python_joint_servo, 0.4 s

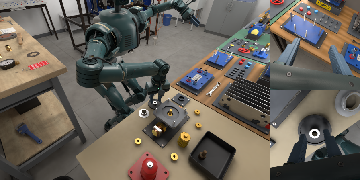R joints 104 62 -113 120 -89 77 106, 388 -261 817, 0 1 -100, -76 -64 -1, 35. L joints 123 92 -99 128 -111 64 40, 464 381 1047, 84 0 -55, 0 -100 -1, 60. Torso joints 281. Base. Camera 503 -777 1354, -31 67 -67, 90 43 1
right.servo_j([1.817, 1.090, -1.970, 2.088, -1.552, 1.347, 1.843])
right.gripper.move(0.035)
left.servo_j([2.138, 1.614, -1.724, 2.237, -1.942, 1.119, 0.706])
left.gripper.move(0.060)
torso.move(0.281)
base.move(0.000, 0.000, 0.000)

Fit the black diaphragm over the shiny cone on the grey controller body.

right.servo_j([1.811, 1.074, -2.023, 2.080, -1.580, 1.294, 1.852])
left.servo_j([2.140, 1.612, -1.722, 2.235, -1.939, 1.121, 0.704])
torso.move(0.280)
